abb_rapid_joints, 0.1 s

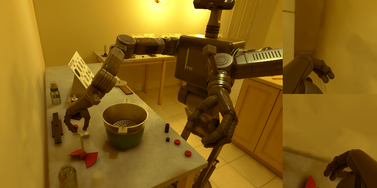R joints 94 10 -112 56 -113 72 -90, 661 -125 159, 0 0 -100, 81 -59 0, 26, tips 15 26 125, 24 67 126, 7 67 125, -10 40 66, -22 39 60. L joints 126 53 -127 122 -135 81 -13, 533 294 331, 74 -20 -64, -26 -97 0, 44, tips 15 -17 124, 24 -76 125, 6 -77 125, -10 -40 66, -22 -40 59. Torso joints 378. Base. Camera 864 442 584, -62 -66 -43, -75 67 5
T_ROB_R: MoveAbsJ [94.4,10.0,-111.7,55.6,-112.9,71.7,-89.7], vmax, fine, tool0;
T_ROB_R: g_MoveTo 25.9;
T_ROB_R: Set_thumb [14.9,26.4,124.6];
T_ROB_R: Set_index [23.8,67.5,125.7];
T_ROB_R: Set_middle [6.5,67.1,125.3];
T_ROB_R: Set_ring [-9.9,40.0,66.3];
T_ROB_R: Set_little [-21.5,38.9,59.8];
T_ROB_L: MoveAbsJ [126.4,53.1,-126.7,121.9,-135.5,81.4,-13.0], vmax, fine, tool0;
T_ROB_L: g_MoveTo 44.2;
T_ROB_L: Set_thumb [14.9,-17.2,123.9];
T_ROB_L: Set_index [23.5,-76.2,125.0];
T_ROB_L: Set_middle [6.3,-76.5,125.2];
T_ROB_L: Set_ring [-9.7,-40.4,66.2];
T_ROB_L: Set_little [-21.7,-39.5,59.1];
Set_torso [378.1];
Set_base [0.0,0.0,0.0];

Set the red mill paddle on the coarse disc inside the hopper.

T_ROB_R: MoveAbsJ [93.4,9.4,-112.0,55.3,-113.4,71.2,-88.8], vmax, fine, tool0;
T_ROB_R: g_MoveTo 26.2;
T_ROB_R: Set_thumb [15.1,26.4,124.6];
T_ROB_R: Set_index [23.8,67.0,125.6];
T_ROB_R: Set_middle [6.6,67.0,125.3];
T_ROB_R: Set_ring [-9.9,39.9,66.2];
T_ROB_R: Set_little [-21.3,39.4,59.2];
T_ROB_L: g_MoveTo 44.0;
T_ROB_L: Set_thumb [15.0,-17.3,123.9];
T_ROB_L: Set_index [23.5,-76.3,125.0];
T_ROB_L: Set_middle [6.2,-76.6,125.1];
T_ROB_L: Set_ring [-9.7,-40.3,65.6];
T_ROB_L: Set_little [-21.4,-39.5,58.4];
Set_base [0.1,0.1,0.0];
